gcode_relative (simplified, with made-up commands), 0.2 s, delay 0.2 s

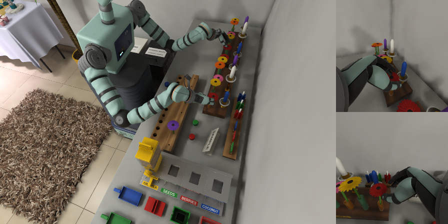R 646 -147 172, 22 69 -69, 95 -31 -1, 29, tips 13 18 104, 18 60 105, 4 60 105. L 660 283 189, 71 -5 -70, -7 -100 0, 29, tips 12 -19 105, 18 -60 106, 3 -60 105. Base. Camera 693 -711 898, -25 49 -84, 94 35 -7

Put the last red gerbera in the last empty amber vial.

T1 G91 G1 X3.3 Y11.3 Z-16.9 A0.0 B0.0 C0.0 S29.2
